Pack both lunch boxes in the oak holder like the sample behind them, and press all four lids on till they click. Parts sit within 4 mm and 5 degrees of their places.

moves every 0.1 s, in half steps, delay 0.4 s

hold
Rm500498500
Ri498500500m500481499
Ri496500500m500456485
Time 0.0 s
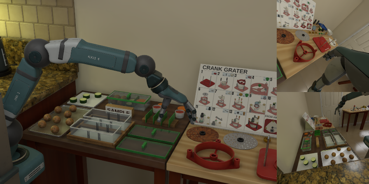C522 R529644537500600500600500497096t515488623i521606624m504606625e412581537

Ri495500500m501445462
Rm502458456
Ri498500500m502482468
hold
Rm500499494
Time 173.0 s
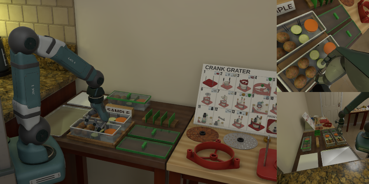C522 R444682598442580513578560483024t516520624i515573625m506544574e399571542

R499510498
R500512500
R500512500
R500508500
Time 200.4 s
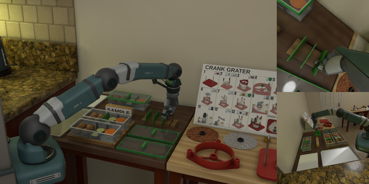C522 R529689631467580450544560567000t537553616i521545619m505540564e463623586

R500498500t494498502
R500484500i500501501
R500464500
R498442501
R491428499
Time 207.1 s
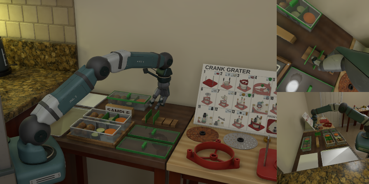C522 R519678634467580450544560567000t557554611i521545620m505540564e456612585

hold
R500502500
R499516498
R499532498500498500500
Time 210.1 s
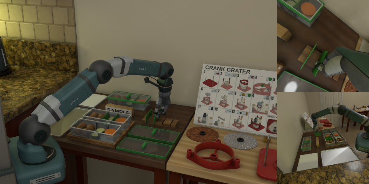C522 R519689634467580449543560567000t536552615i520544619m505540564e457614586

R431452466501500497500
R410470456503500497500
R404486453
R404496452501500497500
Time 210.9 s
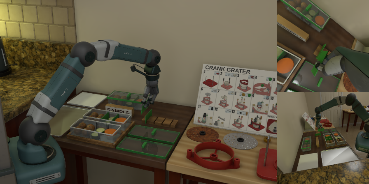C522 R500672625469582451545558568000t536552615i520544619m505540564e437588573

R404496452502500499500
R404496452502500499500
R404498453504500498500
R407500455
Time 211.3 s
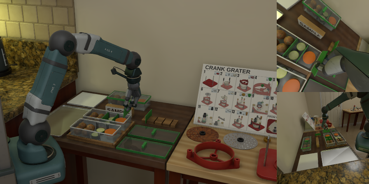C522 R482671616471583453546555570000t536552615i520544619m505540564e424579564

R412502457502500499500
R430510467502500499500
R452514479
R476510490
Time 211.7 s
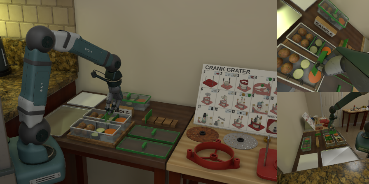C522 R459671604474585455547552571000t536552615i520544619m505540564e404572547

R492504497
hold
hold
R502508504500500500500
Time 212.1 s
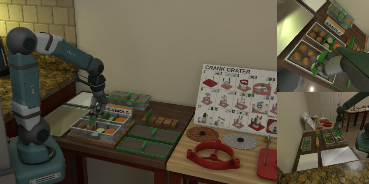C522 R446673598474586456547551572000t536552615i520544619m505540564e397572540

R502516506
R501518502
R499512498
R499510498499500503500
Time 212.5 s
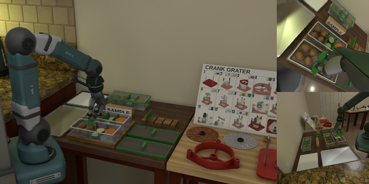C522 R446674598474586456547551572000t536552615i520544619m505540564e397572540

R503512501493500505500
R504514505490500508500
R505514507489500509500
R499510507492498508500
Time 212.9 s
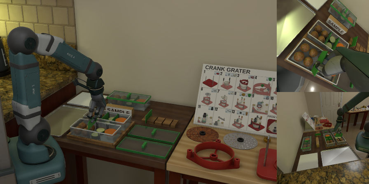C522 R446677598473586456547552572000t536552615i520544619m505540564e399571542

R492508508495496504500
R491512504498496501500
R494518502500496500500
R496522502
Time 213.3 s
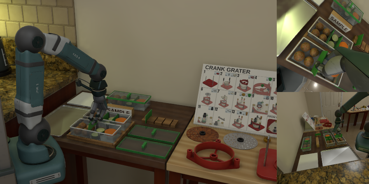C522 R446679599469581450543559568000t536552615i520544619m505540564e404572547

R498522501500498500500
R498514501
hold
R499500498
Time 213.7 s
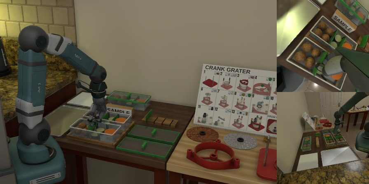C522 R445682600469580449541560569000t536552615i520544619m505540564e405572549

hold
Rt500502500
hold
Rt500501500
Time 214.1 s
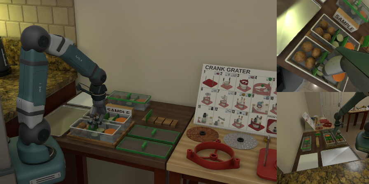C522 R445684600470580448541560569000t536552615i520544619m505540564e406572550

Rt500500501
hold
hold
hold
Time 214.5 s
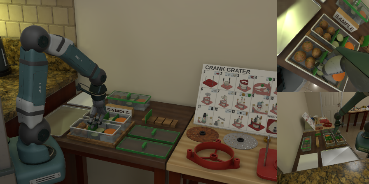C522 R445684600470580448541560569000t538554615i520545619m505540564e406572550

Rt500500499
hold
hold
hold
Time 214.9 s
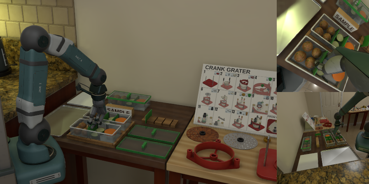C522 R445684600470580448541560569000t539553616i520545620m505540564e406572550

Rt513501496
Rt512501497
Rt510501497
R500496500t508501497
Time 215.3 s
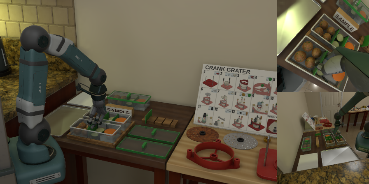C522 R445684600470580448541560569000t539553615i520545620m505540564e406572550

R500480500
R508462503
R539462520t501501499i500501500
R574474541
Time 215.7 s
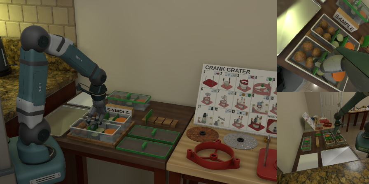C522 R445684600470580448541560569000t551554611i520545620m505540564e406572550

R593488556498502501500
R597494559
R598496557500502500500
R599498556
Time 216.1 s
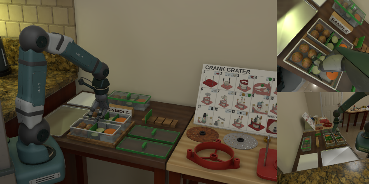C522 R450678602470580449541560569000t556555609i520546620m505540564e406572550

R598498558
R598498558502502499500
R598498558
R598498558
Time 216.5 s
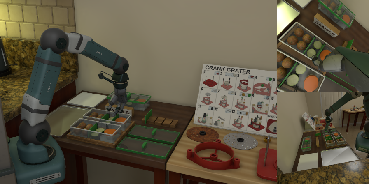C522 R471676614468580448542561568000t556555609i520547620m505540564e420577563

R598500557
R592504554502502499500
R572512543
R549516529
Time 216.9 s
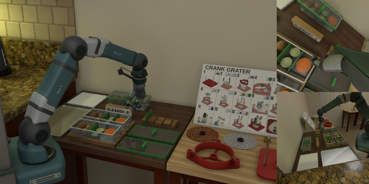C522 R492676627468580449542561567000t556555609i520547620m505540564e435587574

R526510515
hold
hold
R499500498500500500500
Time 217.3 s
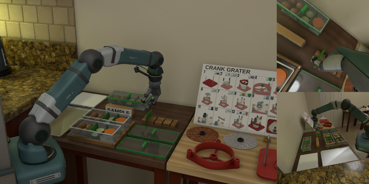C522 R509677637467580449543561567000t556555609i520547620m505540564e449603584

R499502498
R499516498
R498530496
R500538496
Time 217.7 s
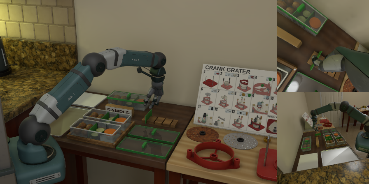C522 R511678638468580449543560567000t556555609i520547620m505540564e451607586

R499538498500502500500
R498534501
R496528502
R498516501
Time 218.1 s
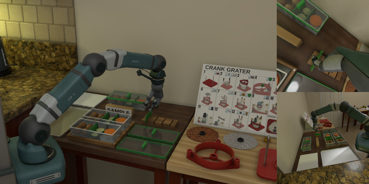C522 R511682638467580449543560567000t556555609i520547620m505540564e452607586

hold
hold
hold
Rt491501502
